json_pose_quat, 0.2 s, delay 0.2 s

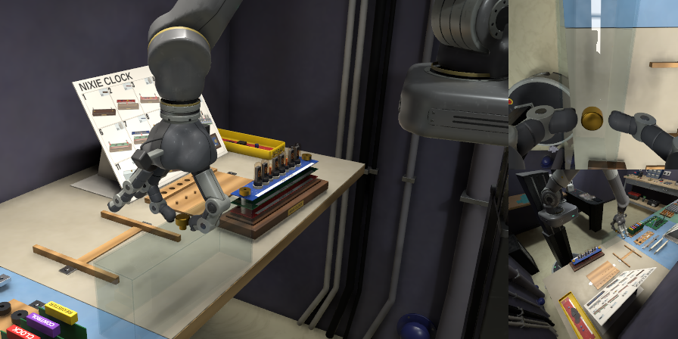R 473 358 137, 0 0 -100, 96 -26 0, 33, tips 0 -29 158, 30 122 160, 0 27 160, -30 124 157. Base. Camera 135 1078 541, 27 -89 -36, -95 -30 3
{"arm": {"position": [0.473, 0.358, 0.137], "rotation": [0.000, 0.795, 0.607, 0.000], "gripper": 0.033, "thumb": [0.000, -0.029, 0.158], "index": [0.030, 0.122, 0.160], "middle": [0.000, 0.027, 0.160], "ring": [-0.030, 0.124, 0.157]}, "base": [0.000, 0.000, 0.000]}

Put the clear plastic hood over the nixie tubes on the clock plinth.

{"arm": {"position": [0.472, 0.358, 0.137], "rotation": [0.000, 0.795, 0.607, 0.001], "gripper": 0.020, "thumb": [0.000, -0.023, 0.158], "index": [0.030, 0.124, 0.157], "middle": [0.000, 0.021, 0.159], "ring": [-0.030, 0.124, 0.158]}}
